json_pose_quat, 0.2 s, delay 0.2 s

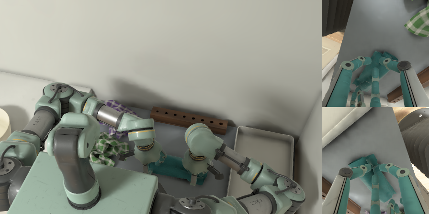R 386 -198 53, 9 0 -100, -49 87 -4, 23, tips 0 -20 146, 17 10 147, -17 9 147. L 389 -43 53, 13 -9 -99, 51 86 -1, 23, tips 0 19 147, 17 -10 147, -17 -10 147. Camera -302 -239 1205, 63 15 -76, 24 -97 0
{"right": {"position": [0.386, -0.198, 0.053], "rotation": [0.042, -0.255, 0.966, -0.010], "gripper": 0.023, "thumb": [0.000, -0.020, 0.146], "index": [0.017, 0.010, 0.147], "middle": [-0.017, 0.009, 0.147]}, "left": {"position": [0.389, -0.043, 0.053], "rotation": [0.074, 0.260, 0.962, -0.027], "gripper": 0.023, "thumb": [0.000, 0.019, 0.147], "index": [0.017, -0.010, 0.147], "middle": [-0.017, -0.010, 0.147]}}

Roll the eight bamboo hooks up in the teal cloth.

{"right": {"position": [0.400, -0.198, 0.063], "rotation": [0.025, -0.255, 0.967, -0.005], "gripper": 0.025, "thumb": [0.000, -0.021, 0.146], "index": [0.018, 0.011, 0.147], "middle": [-0.018, 0.010, 0.147]}, "left": {"position": [0.402, -0.044, 0.064], "rotation": [0.050, 0.263, 0.963, -0.041], "gripper": 0.026, "thumb": [0.000, 0.021, 0.147], "index": [0.018, -0.011, 0.147], "middle": [-0.018, -0.010, 0.147]}}
